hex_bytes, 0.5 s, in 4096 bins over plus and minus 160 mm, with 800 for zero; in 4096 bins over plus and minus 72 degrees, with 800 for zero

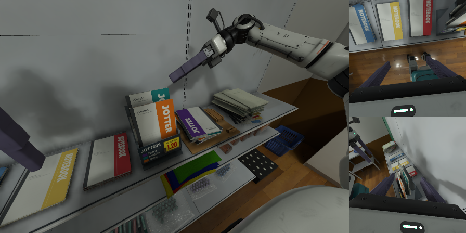R -2 132 405, -83 53 -20, 2 38 93, 93. L -270 153 68, 0 100 0, 88 0 47, 128. Base. Head -28 36. Camera 417, 0 59 81, 100 0 0

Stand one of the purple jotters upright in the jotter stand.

5C29B37625E87BEB27000800800800800800800000800800800800800
